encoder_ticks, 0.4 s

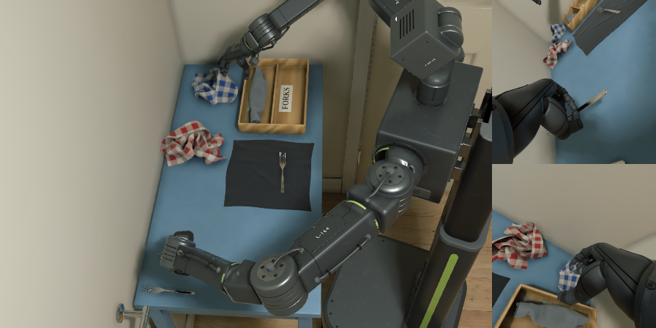R joints 114 34 -124 94 -107 48 -114, 616 -141 982, 0 0 -100, 100 9 0, 54, tips 13 6 105, 18 73 105, 3 73 105, -10 73 102, -23 75 92. L joints 87 70 -111 83 126 -43 -71, 516 384 840, 7 7 -100, -49 87 3, 0, tips 15 -31 90, 16 -44 91, 6 -38 54, -8 -35 48, -18 -34 44. Torso joints 698. Base. Camera -14 917 2154, 31 -52 -79, -90 -42 -8
3343,2432,638,3120,834,2593,745,54,13,6,105,18,73,105,3,73,105,-10,73,102,-23,75,92,3036,2846,782,2991,3485,1564,1238,0,15,-31,90,16,-44,91,6,-38,54,-8,-35,48,-18,-34,44,698,0,0,2048

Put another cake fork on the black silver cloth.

3343,2432,638,3119,834,2592,745,54,13,7,105,18,72,105,3,73,105,-10,73,102,-23,74,92,3135,2863,685,3201,3164,1684,1755,0,15,-34,88,17,-39,88,6,-38,54,-8,-34,49,-18,-35,44,698,0,0,2048
